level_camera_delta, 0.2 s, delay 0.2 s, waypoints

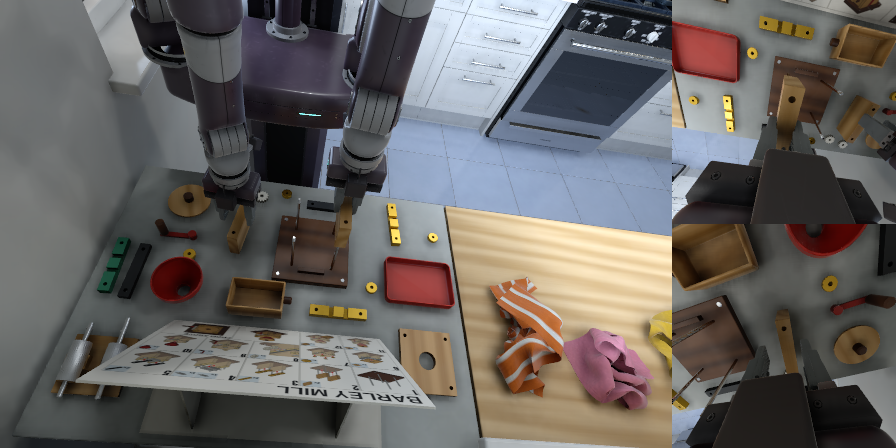R -118 611 410, 0 100 -1, -99 0 16, 46. L 97 513 391, 0 100 0, -100 0 5, 21. Base. Camera 716, 12 83 55, 99 -15 0

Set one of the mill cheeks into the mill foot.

R500500500 L500549499500500500479 B500500500
